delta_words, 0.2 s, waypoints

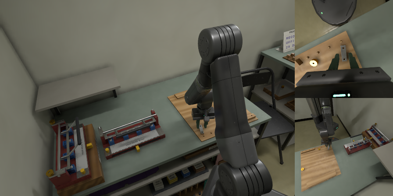R 222 806 705, 0 100 0, -100 0 0, 30. Base. Camera 851, -6 63 77, 99 10 0

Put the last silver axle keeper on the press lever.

R down 7 B500500500
